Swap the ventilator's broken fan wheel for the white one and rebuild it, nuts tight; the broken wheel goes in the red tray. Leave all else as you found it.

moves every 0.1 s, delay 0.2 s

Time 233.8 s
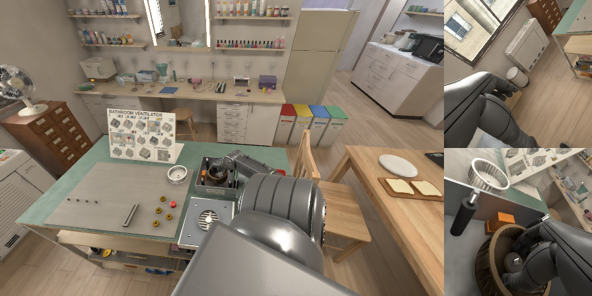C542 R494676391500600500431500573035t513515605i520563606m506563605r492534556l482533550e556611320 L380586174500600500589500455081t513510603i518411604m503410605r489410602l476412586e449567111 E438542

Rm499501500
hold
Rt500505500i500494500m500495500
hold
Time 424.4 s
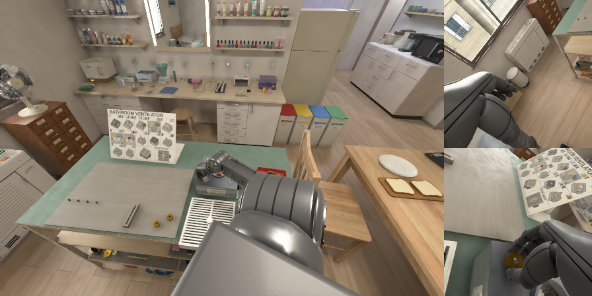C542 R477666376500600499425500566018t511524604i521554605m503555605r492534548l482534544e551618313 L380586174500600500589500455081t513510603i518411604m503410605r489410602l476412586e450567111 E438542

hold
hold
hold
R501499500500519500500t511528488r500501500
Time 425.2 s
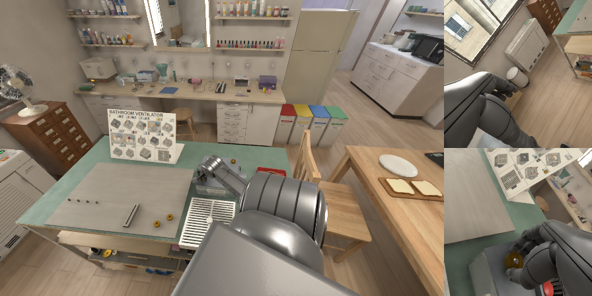C542 R477666376499600500457500590018t510524604i521554605m504555605r492536547l482535543e542626304 L380586174500600500589500455081t513510603i518411604m503410605r489410602l476412586e450567111 E438542

hold
Rt513528488m500485493
hold
R502499500500501500500t507515496i498493498m500492497
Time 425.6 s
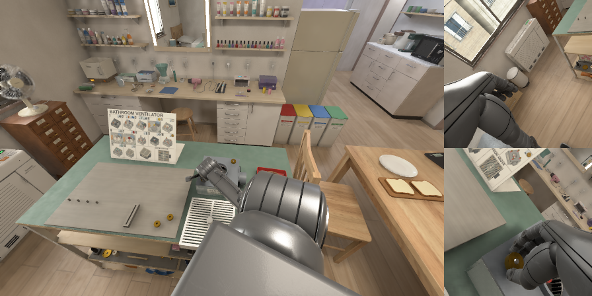C542 R477666376499600500475500597018t509524604i521554605m505555605r492536547l482535543e537629300 L380586174500600500589500455081t513510603i518411604m503410605r489410602l476412586e450567111 E438542

Rt499500500i500499500m499500500
Rt500499500i500501500m500501500
Rt500499500i500501500m500501500
Rt501499500i499501500m500502500
Rt501498500i500502500m500503500
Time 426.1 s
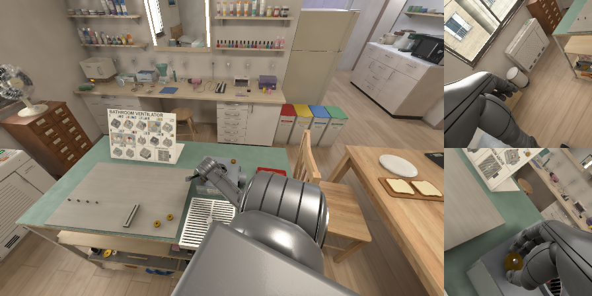C542 R477666376499600500475500597022t509522604i522556605m504557606r492536547l482535543e537629300 L380586174500600500589500455081t513510603i518411604m503410605r489410602l476412586e450567111 E438542

Rt502492500i499508500m500507500r500500501l500499503
Rt502493500r500498505
Rt502496500i499505500m501503500l501498505
Ri499501500r500499503l500500503
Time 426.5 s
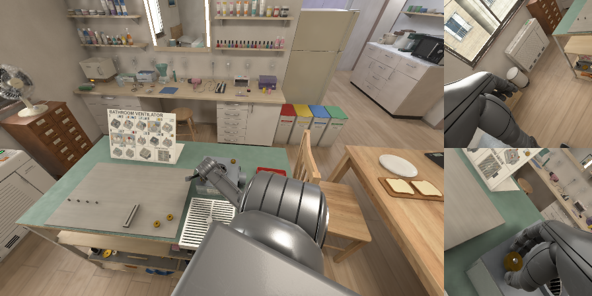C542 R477666376499600500476500597031t510517604i521561606m504562606r492536548l482534544e537629300 L380586174500600500589500455081t513510603i518411604m503410605r489410602l476412586e450567111 E438542

Rr500500502l500500502
Rt501500501r500500502l500500501
Rl500500501
Rt501500500r500500503l501499502
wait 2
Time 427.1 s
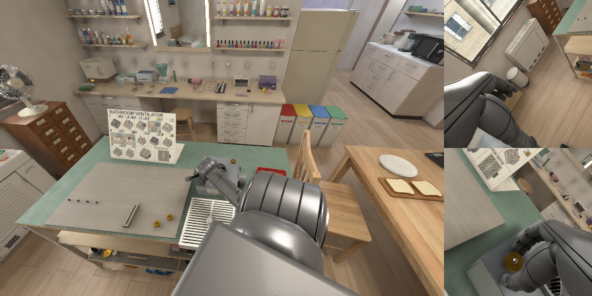C542 R477666376499600500476500597036t512515605i520564605m505563606r492534554l482533549e537629300 L380586174500600500589500455081t513510603i518411604m503410605r489410602l476412586e450567111 E438542

R501492500t500499500i500501500m500501500
R501484500
R498476497500498500500
R494473493500496500500
R486479484500490500500
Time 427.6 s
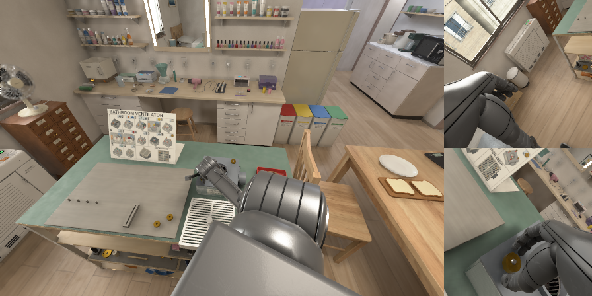C542 R477664376499600500476500597037t512515604i520564605m505564606r492534556l482533550e537628301 L380586174500600500589500455081t513510603i518411604m503410605r489410602l476412586e450567111 E438542

R477488475500485500500
R469497467500480500500
R465504462500477500500
R464510461500476500500
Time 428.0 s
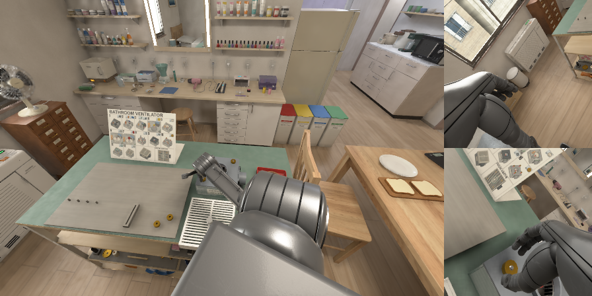C542 R472657370500600501464499593037t512514605i520565605m505564606r492534556l482533550e537628301 L380586174500600500589500455081t513510603i518411604m503410605r489410602l476412586e450567111 E438542

R465516461499475500500
R466521462499475500500
R467525463499475501500
R467527464499476501500
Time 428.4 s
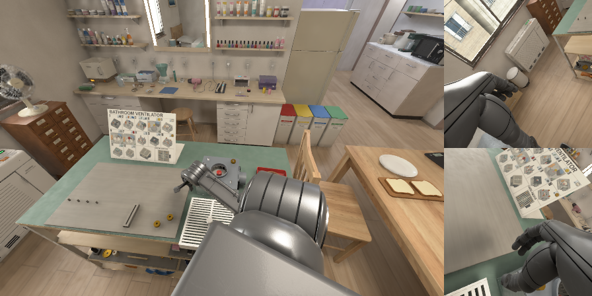C542 R461659359500600501444500583037t512514605i520565605m505564606r492534556l482533550e537628300 L380586174500600500589500455081t513510603i518411604m503410605r489410602l476412586e450567111 E438542

R468528465499476501500
R470526468500478501500
R474523472500480501500
R480517478500485501500
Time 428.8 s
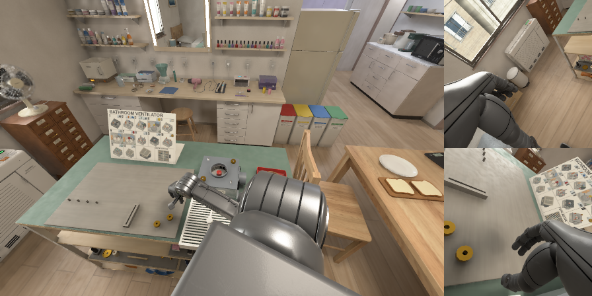C542 R449669346500600500421500562037t512514605i520565605m505564606r492534556l482533550e535629301 L380586174500600500589500455081t513510603i518411604m503410605r489410602l476412586e450567111 E438542

R486513484500489500500
hold
hold
R500501499499499501500
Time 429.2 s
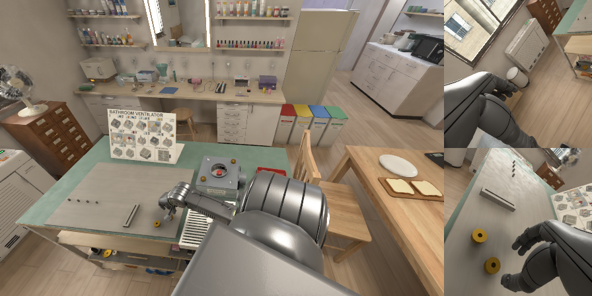C542 R443674339500600500413500549037t512514605i520565605m505564606r492534556l482533550e533629301 L380587174500600500589500455081t513510603i518411604m503410605r489410602l476412586e450567111 E438542

hold
R501500500
R501500500500500500500
R501503499
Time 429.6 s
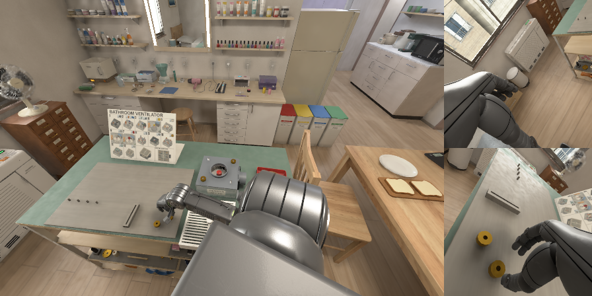C542 R441675338500600500411500546037t512514605i520565605m505564606r492534556l482533550e532629302 L380586174500600500589500455081t513510603i518411604m503410605r489410602l476412586e450567111 E438542

R501511498
R501518498
R501523498
R501524499
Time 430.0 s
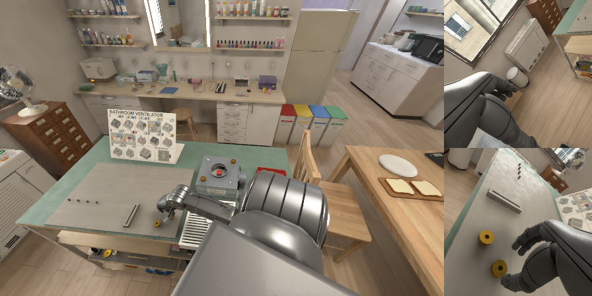C542 R441678338500600500411500546037t512514605i520565605m505564606r492534556l482533550e532629301 L380586174500600500589500455081t513510603i518411604m503410605r489410602l476412586e450567111 E438542

R501522499
R501516500
R502509500
hold
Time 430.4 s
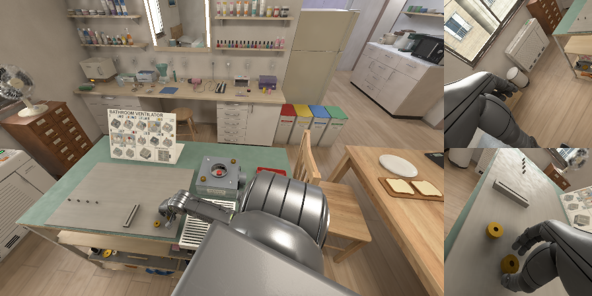C542 R441685337500600500411500546037t512514605i520565605m505564606r492534556l482533550e531630300 L380586174500600500589500455081t513510603i518411604m503410605r489410602l476412586e450567111 E438542

hold
hold
Rt500503500i500497500m500496500
Rt500505500i500495500m500494500
Rt500505500i500495500
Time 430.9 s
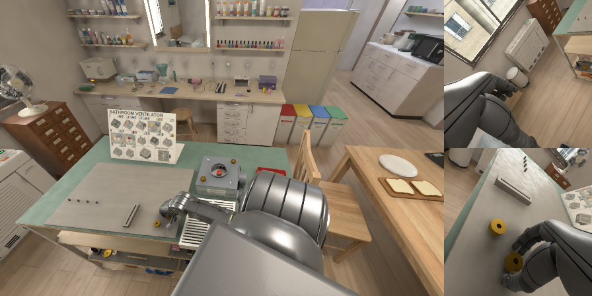C542 R442686337500600500411500546037t512514605i520565605m505564606r492534556l482533550e531630300 L380586174500600500589500455081t513510603i518411604m503410605r489410602l476412586e450567111 E438542

Rt500505500i500494500m500494500
Rt500504500i500494500m500494500
Rt500504500i500494500m500494500
Rt500499500i500494500m500499499
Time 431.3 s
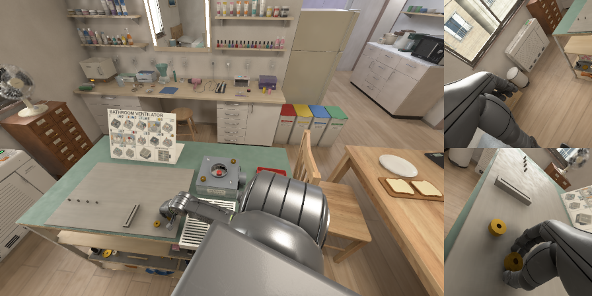C542 R442686337500600500411500546026t512519605i520559606m505558606r492534556l482533550e531630300 L380587174500600500589500455081t513510603i518411604m503410605r489410602l476412586e450567111 E438542

Rt500505499i499497499m500496498
Rt502518495i499493497m499491496r500500498l500500499
Rt503528490i498489496m499487495l500500498
R501498500t502523493i499491497m499490496r500500497
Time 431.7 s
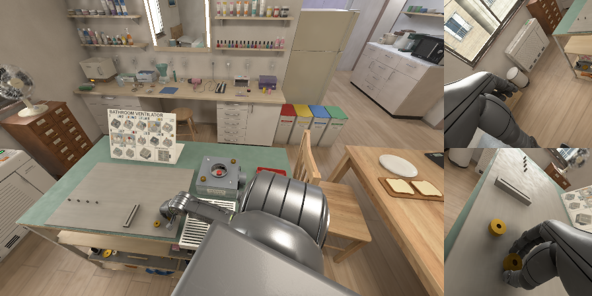C542 R442686337500600500411500546022t512519605i520554606m505555605r492534556l482533550e531630300 L380587174500600500589500455081t513510603i518411604m503410605r489410602l476412586e450567111 E438542

R501493500t502521493i498490497l501500498
R502486501m500490496r500500498l501500498
R506477503r500500498
R513471506
